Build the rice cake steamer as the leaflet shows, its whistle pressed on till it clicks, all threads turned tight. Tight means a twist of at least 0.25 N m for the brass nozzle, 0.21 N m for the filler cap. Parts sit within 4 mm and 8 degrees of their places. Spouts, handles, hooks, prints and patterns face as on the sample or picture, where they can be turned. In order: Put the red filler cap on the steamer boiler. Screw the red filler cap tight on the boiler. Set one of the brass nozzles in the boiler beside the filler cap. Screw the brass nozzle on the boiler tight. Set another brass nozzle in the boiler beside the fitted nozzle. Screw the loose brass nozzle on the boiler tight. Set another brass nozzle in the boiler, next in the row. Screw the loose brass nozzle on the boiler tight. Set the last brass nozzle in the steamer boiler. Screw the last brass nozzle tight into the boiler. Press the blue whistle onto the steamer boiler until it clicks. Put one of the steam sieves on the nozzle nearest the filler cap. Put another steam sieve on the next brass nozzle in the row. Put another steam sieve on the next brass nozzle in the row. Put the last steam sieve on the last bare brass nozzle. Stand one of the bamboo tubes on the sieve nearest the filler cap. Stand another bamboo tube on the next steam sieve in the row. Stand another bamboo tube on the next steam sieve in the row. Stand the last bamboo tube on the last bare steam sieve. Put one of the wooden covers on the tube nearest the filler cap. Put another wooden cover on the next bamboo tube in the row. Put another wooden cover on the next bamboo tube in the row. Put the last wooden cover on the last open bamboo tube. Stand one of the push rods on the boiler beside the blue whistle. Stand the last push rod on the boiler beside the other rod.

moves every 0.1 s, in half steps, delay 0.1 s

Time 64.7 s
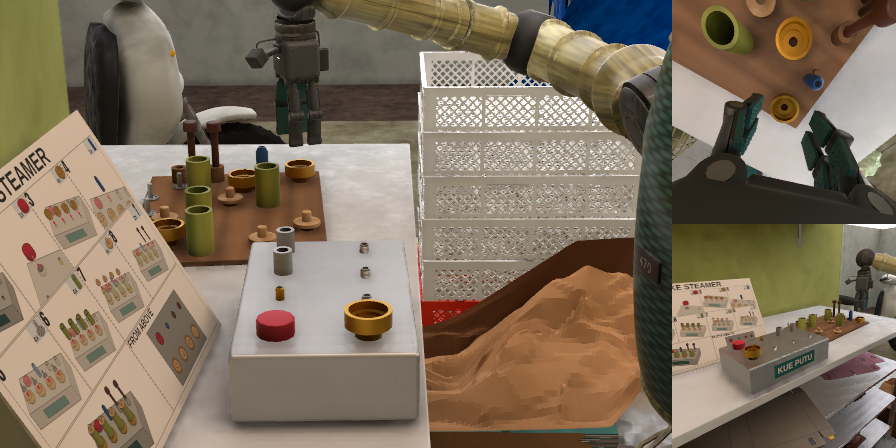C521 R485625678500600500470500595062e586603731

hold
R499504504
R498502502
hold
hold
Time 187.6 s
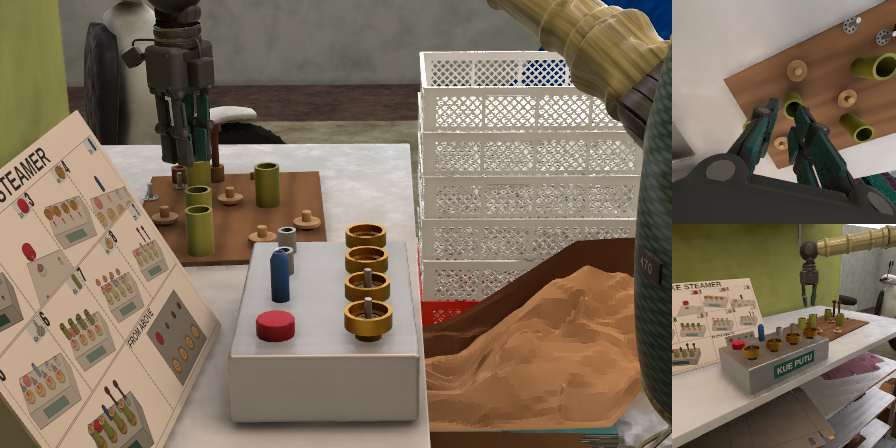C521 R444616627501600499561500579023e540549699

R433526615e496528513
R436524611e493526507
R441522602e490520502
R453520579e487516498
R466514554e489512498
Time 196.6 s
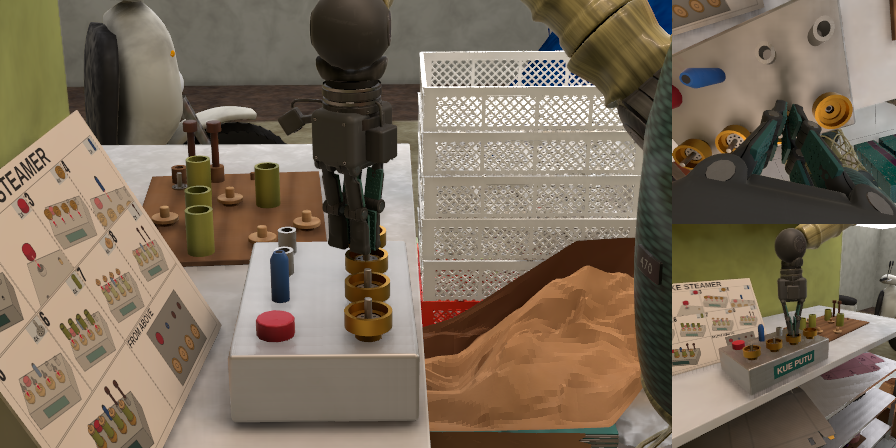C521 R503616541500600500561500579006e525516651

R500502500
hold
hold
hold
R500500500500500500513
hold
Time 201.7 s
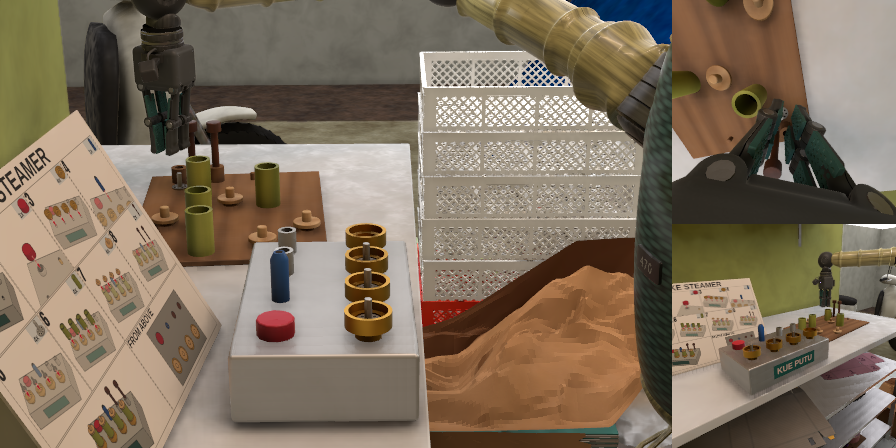C521 R435625668500600500411500546015e547568711

R502528500
R500540500
R500544498e499518504
R502540498e499520504
R502534500
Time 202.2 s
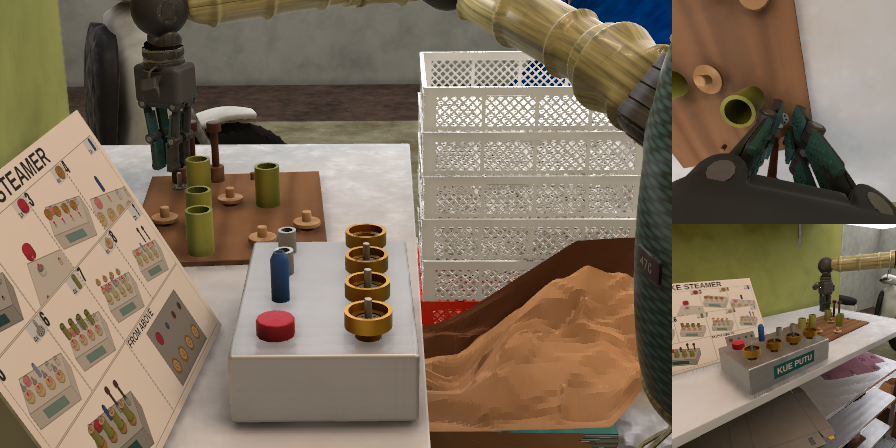C521 R435634668500600500411500546014e547572712

R502522498
R502512498
hold
hold
R500498498500500500492
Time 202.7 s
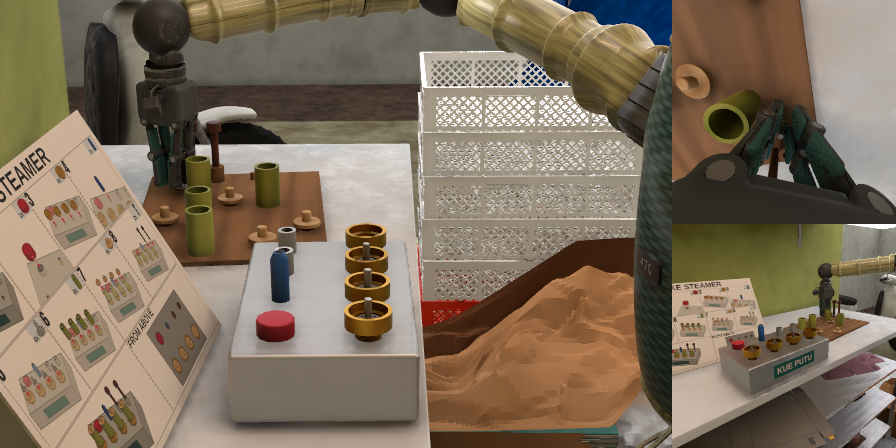C521 R435638669500600500411500546014e547572712

hold
hold
hold
hold
hold
R502488500
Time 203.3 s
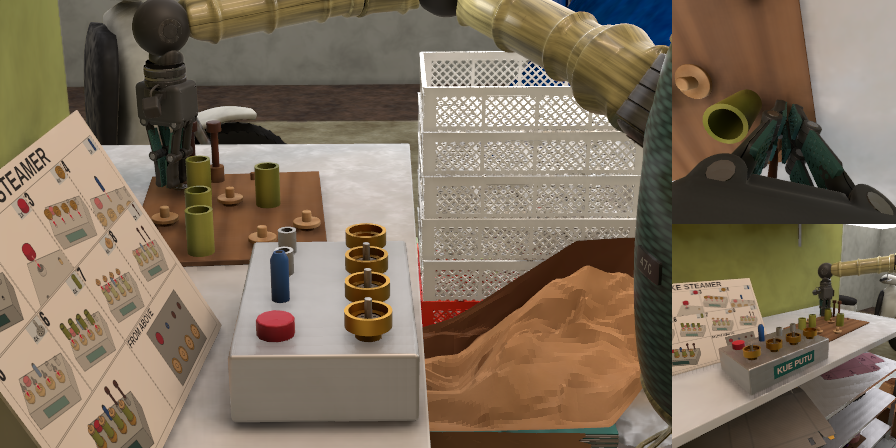C521 R435638669500600500411500546007e546572712

R502472500
R502444498
R503418493
R512398477e505472495
R524396458500502500500e505472495
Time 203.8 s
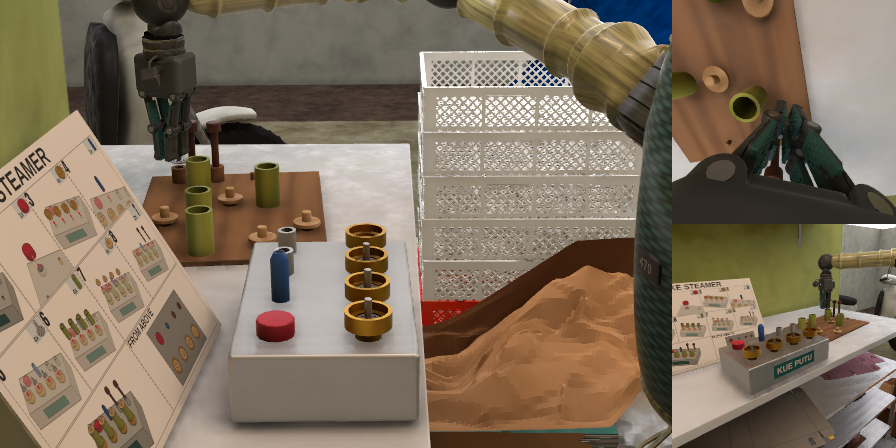C521 R436622667500600500411500546007e548568712

R539410431500504500500e507470495
R555430407502504500500e507472495
R563462396502506500500e503480495
R566486389500508498500e498480492
R566498389498510498500e496482491
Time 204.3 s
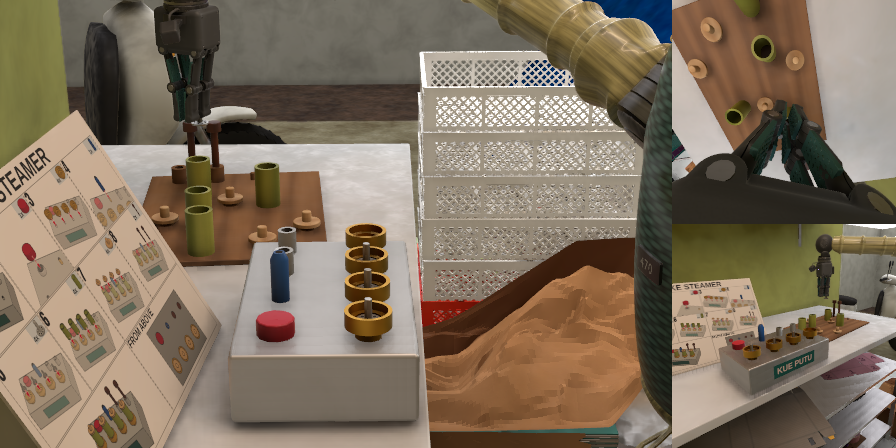C521 R450607643499600501414499551007e549561710

R568500389498514498500e491480487
R567500389500516498500e486476482
R567502387500516498500e481470477
R567502387498518498500e478468472
R567500387498518500500e477462466
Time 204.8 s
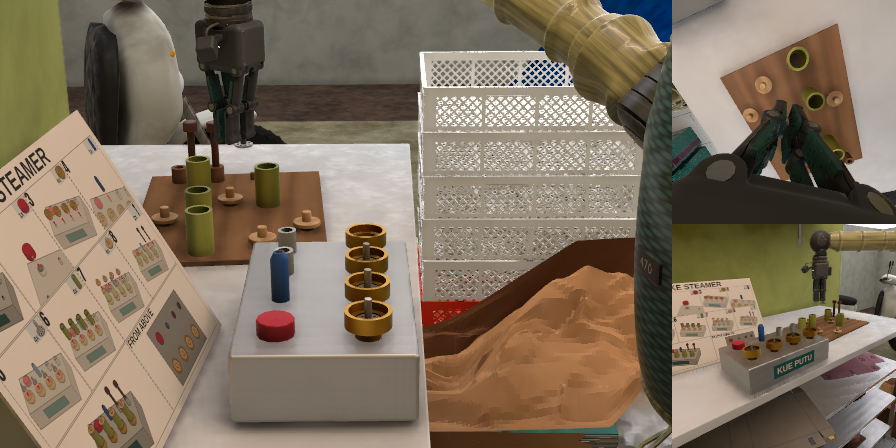C521 R468607613500600501422499563007e545553705

R566500389498518500500e474460460
R567502387498516498500e468456453
R567502387498516498500e465452448
R567502389500514498500e464450440
R567504389500512498500e462450434
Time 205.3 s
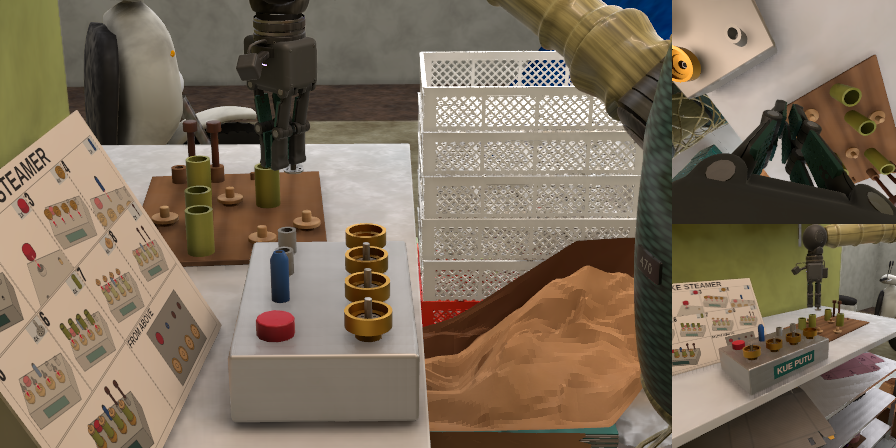C521 R485607584499600501432499574007e537541692

R565506387498510498500e463450428
R562506392498508498500e463452426
R561508398498506498500e464456424
R547508421e473468438
R534508444e481480457
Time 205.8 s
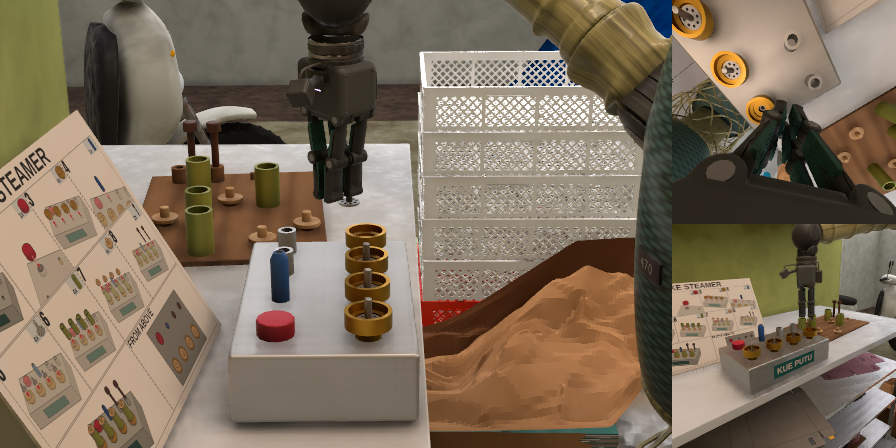C521 R501608557500600501437499578007e528528672

R517506472
R506506489
hold
hold
hold
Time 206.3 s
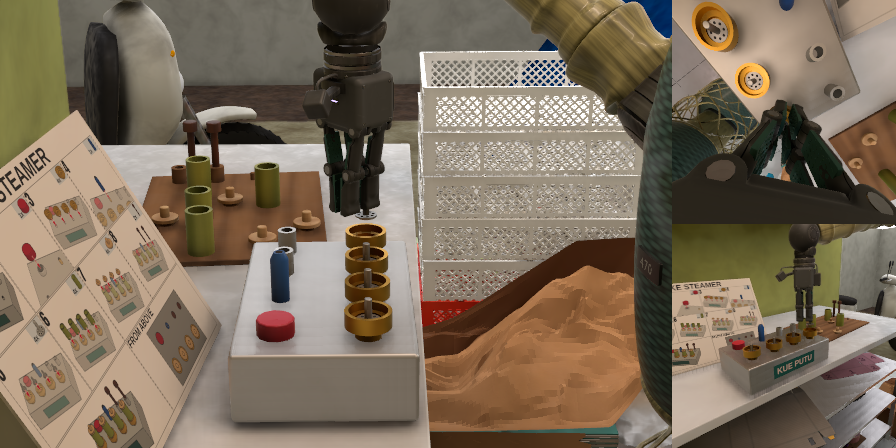C521 R504609554500600500437500578007e527527669

hold
hold
R500502500
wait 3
R500508500
R500518500
R500524500
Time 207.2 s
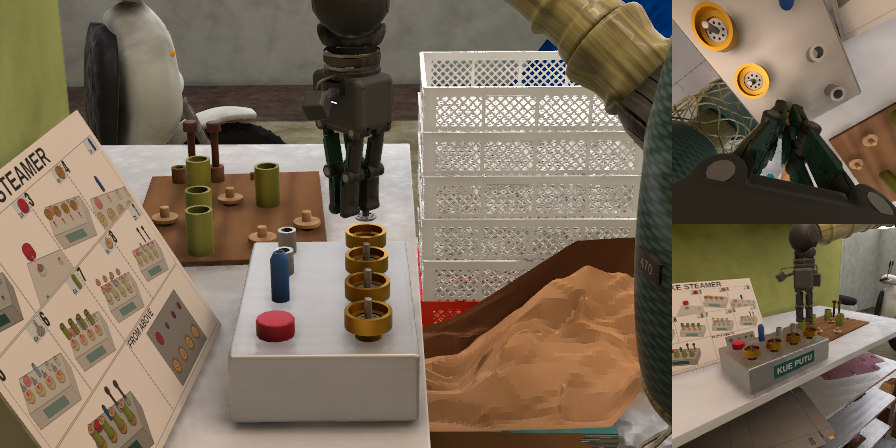C521 R503611554500600500437500578007e526527669

R500522500
R500516500
R500512500
R500508500
R502506500
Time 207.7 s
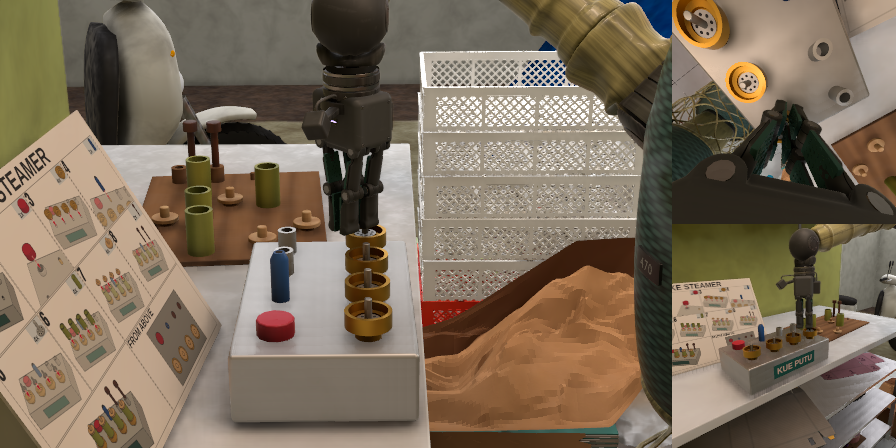C521 R503616554500600500437500578007e525528668

R502506500e494506501
R500506500e494506501
Re498504500
hold
hold
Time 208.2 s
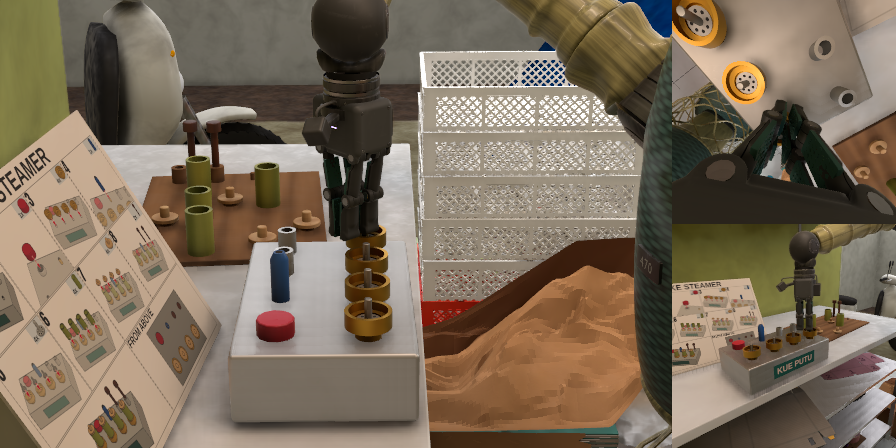C521 R503617554500600500437500578007e524529668

hold
R502500498500500500513
hold
hold
R500502500
hold
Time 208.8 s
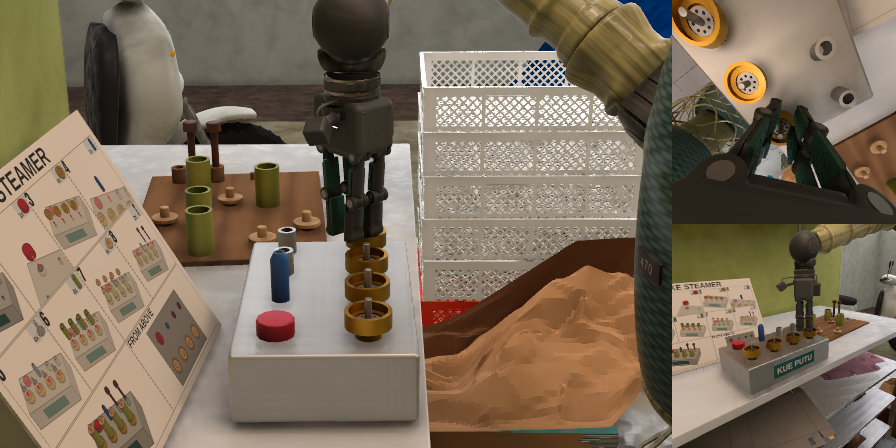C521 R503617554500600500437500578020e524529668

hold
R498492500
R496480503
R486466513500502502500
R471462528500504502532e518504527
R451474549500506500500e516520542
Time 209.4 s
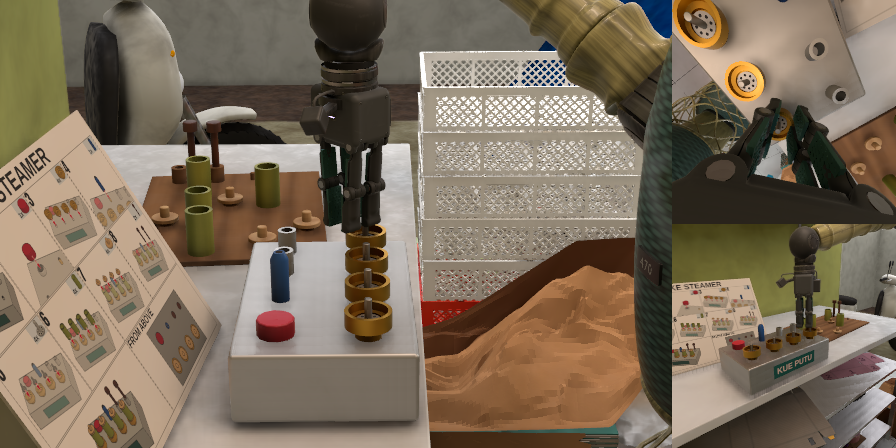C521 R501612556500600500438500578020e527529672

R431492565500508498500e516532548
R421502575500512500500e516536550
R418506580500514502500e518534547
R416510580500516502500e515532542
R416518580502518500500e511532535
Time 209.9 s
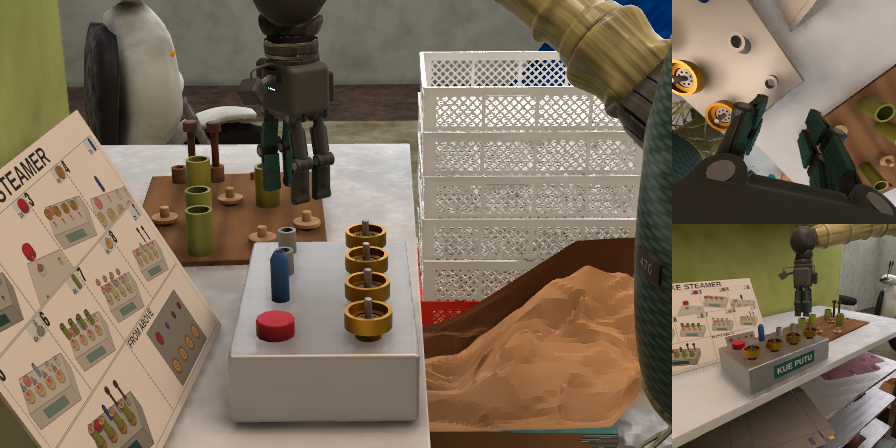C521 R482610575500600499446501584052e531538685

R414524580502518502500e508532529
R414528580502516502500e505530525
R420528577502514502500e500530522
R426528570500510502500
R442528556500506502500
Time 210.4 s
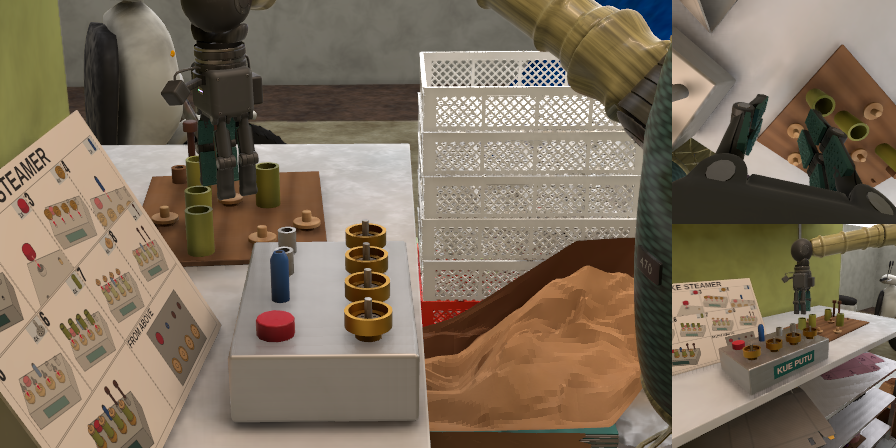C521 R460617596501600500459501591052e532547691

R461524538502504502500
R479516516502502502500
R493512504
hold
hold
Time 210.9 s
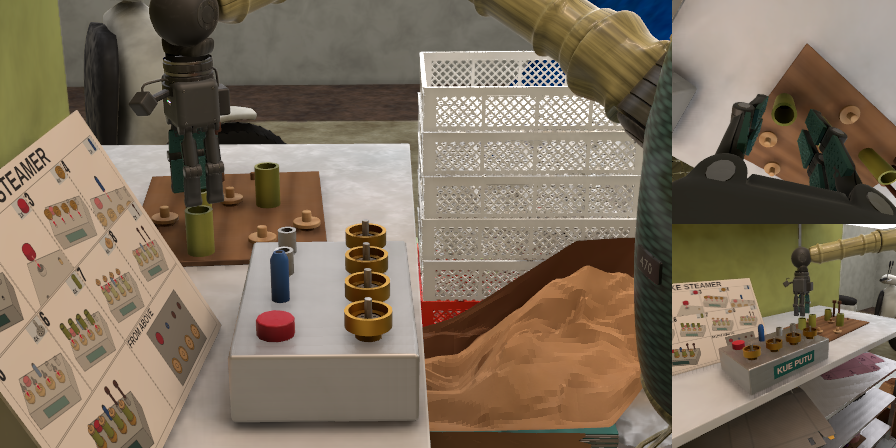C521 R452622604500600500461500592052e532549692

R500500498
hold
hold
hold
R502510500
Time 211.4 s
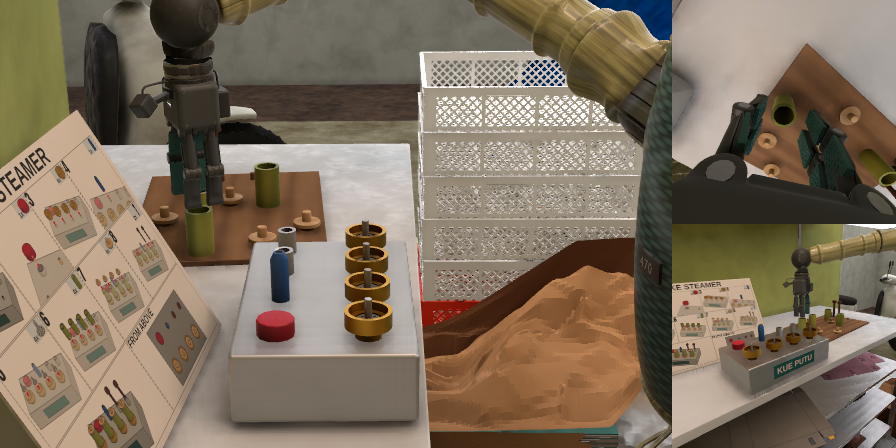C521 R452622604500600500461500592052e532549692

R502522500
R502532500e495516503
R500534498e493518504
R500532498
R502526498
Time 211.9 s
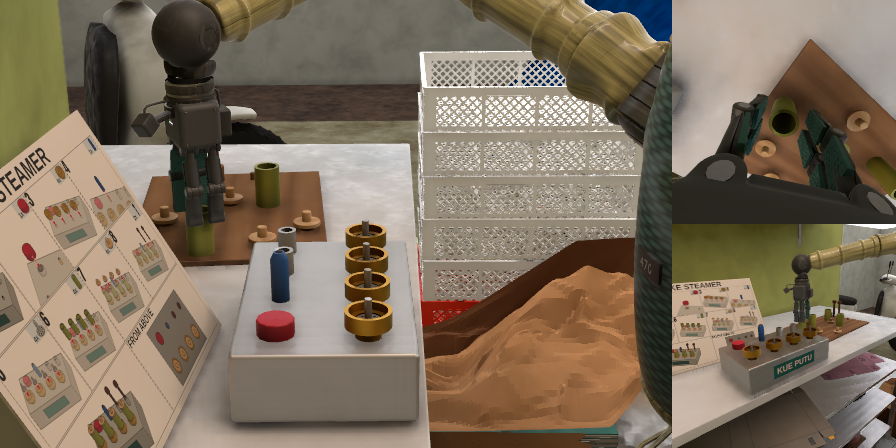C521 R452630604500600500461500592052e530552692

R502518500
R502508500
hold
R500500498
R500500498500500500480
